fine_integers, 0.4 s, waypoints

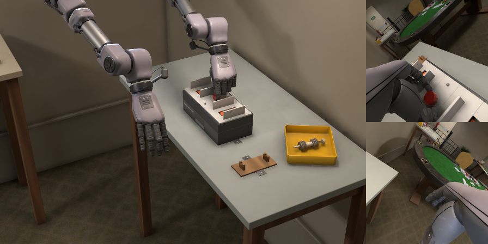R 621 44 166, 0 0 -100, 100 0 0, 96, tips 15 -12 123, 26 105 124, 5 106 125, -16 106 122, -40 102 103. L 377 341 105, -2 0 -100, -99 15 2, 18, tips 15 -23 124, 22 -69 125, 5 -44 73, -11 -40 65, -27 -38 58. Base. Camera 1942 -349 1124, -79 28 -55, 35 94 -2
62094,4377,16641,-22213,-22206,17,9600,1501,-1205,12306,2592,10543,12444,500,10634,12532,-1610,10619,12174,-3972,10203,10318,37693,34135,10467,20356,-23728,-114,1788,1519,-2345,12426,2245,-6904,12530,500,-4363,7306,-1130,-3974,6491,-2707,-3762,5805,0,0,0

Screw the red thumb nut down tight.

62121,4404,16651,-22218,-22211,2,9600,1499,-1201,12307,2592,10539,12445,500,10631,12533,-1610,10615,12175,-3972,10200,10320,37603,34045,10547,28114,-13932,-53,1788,1526,-2321,12428,2212,-6941,12584,500,-4343,7405,-1152,-3989,6549,-2710,-3755,5888,39,37,-2
